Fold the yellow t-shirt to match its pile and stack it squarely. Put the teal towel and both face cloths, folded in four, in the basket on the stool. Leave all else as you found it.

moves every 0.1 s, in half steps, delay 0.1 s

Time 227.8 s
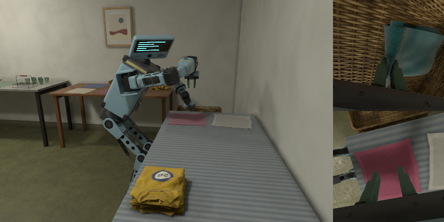C517 R548591715504597524599500484035e507557637 L566683818541591493590459485009e503585867

L493512502500500497500
L494508500
hold
hold
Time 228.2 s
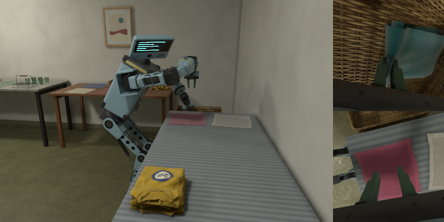C517 R548591715504597524599500484035e507557637 L565684818541591493590458486009e502586867

hold
hold
L501500501
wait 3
R500500500500500500540 L497506500500500500500
R500500500500500500540 L494514500500500503510e507500496
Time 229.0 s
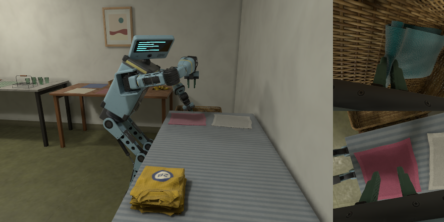C517 R548591715504597524599500484042e507557637 L565685818541591493590458485009e502586867

R500500500500500500540 L493512502502500507500e512494493
R500500500500500500529 L496504502502500510510
L496500502502500513500
L496500502502500513511
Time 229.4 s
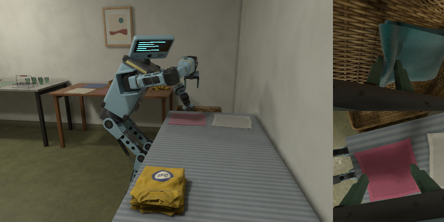C517 R548591715504597524599500484085e507557637 L564686819535594494592465485024e505585866

L494500500502500513500
L493500502502500513500
L486500503503500517500
L477500504503500520500
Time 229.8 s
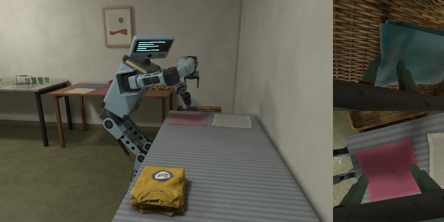C517 R548591715504597524599500484085e507558637 L562686819525597496596475485035e507583864

L473500502503500520500
L472500504502500521500
L472500504504500523500
L473494505505500521500
